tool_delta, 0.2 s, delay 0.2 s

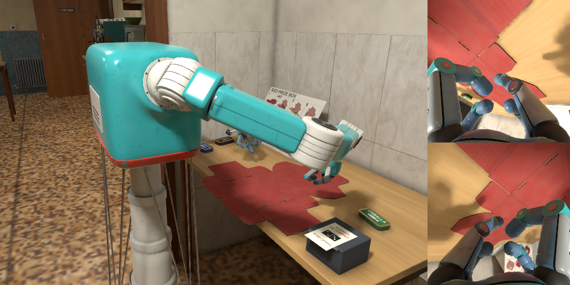R 332 494 1002, -20 88 43, -37 -47 80, 6, tips 0 0 123, 20 0 91, 0 19 91, -20 0 91. L 165 532 1388, 21 85 -48, -36 52 77, 6, tips 0 0 124, 19 0 91, 0 -20 91, -19 0 91. Base. Camera 607, 0 34 94, 100 1 0

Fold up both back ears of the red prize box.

R482472558490499499501t500500500i500500500m500500500r500500500 L493512524505499500500t500499499i500500500m500500501r501500500 B500500500
